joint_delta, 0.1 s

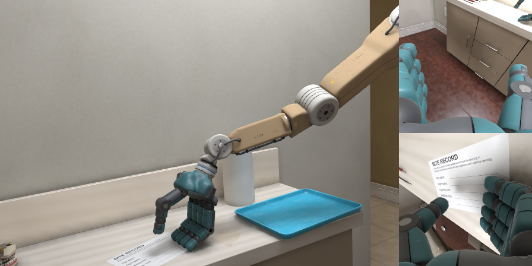R joints 40 28 34 -138 42 -27, 756 -448 49, 62 5 -78, -78 -7 -62, 61, tips 0 -45 180, 43 42 183, 14 42 183, -14 42 183, -43 42 183. L joints 19 27 54 104 -59 3, 635 272 83, 60 -73 -32, -73 -67 16, 156, tips 0 97 180, 43 -93 183, 14 -93 183, -14 -93 183, -43 -93 183. Torso joints 602. Camera 1099 437 463, -44 -88 -15, -89 46 -8

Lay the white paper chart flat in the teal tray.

R502498491498494497502t500499500i500501500m500501500r500501500l500501500 L502500496500499499500
